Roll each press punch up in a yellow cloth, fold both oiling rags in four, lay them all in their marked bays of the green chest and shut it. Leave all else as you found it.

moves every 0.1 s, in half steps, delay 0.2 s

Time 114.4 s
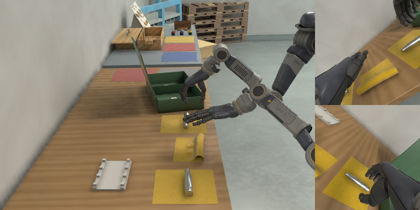C522 R536645617500600500400500506050t515514624i521579626m504579625r488580622l472581609e618647616 L545655560466594504593535490030t555396575i527357597m504346602r482355598l461380589e625646491

L504526501499500504500
L503530499501500506500
L503534499502500508500e532510500
L503536499502500508500e532510500
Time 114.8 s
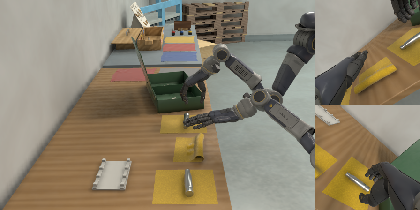C522 R536645617500600500400500506050t515514624i521579626m504579625r488580622l472581609e618647616 L546660560463593504592538490030t555396575i527357597m504346602r482355598l460379588e631649492

L503538499500500507500
L503538499500500507500
L503534499500500507500
L504530501501500506500
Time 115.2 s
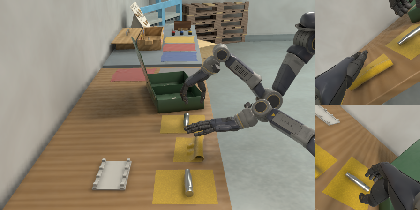C522 R536645617500600500400500506050t515514624i521579626m504579625r488580622l472581609e618647616 L545668559457590504590543490030t555396575i527357597m504346602r482355598l460379588e638652492

L503528499501500506500
L503526499
L502522501
L502518501
